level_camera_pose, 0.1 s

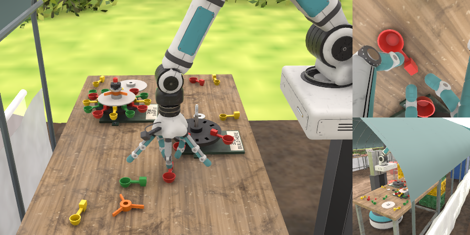R -21 678 1059, 0 100 0, 9 0 100, 43, tips 0 -30 146, 113 -37 129, 17 24 146, -17 24 147, -110 -35 132. Base. Camera 722, 0 46 89, 100 1 0
R495669515500600500509500600043t500500500i500500500m500500500r500500500l500500500 B500500500

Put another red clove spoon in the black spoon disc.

Rl497499497
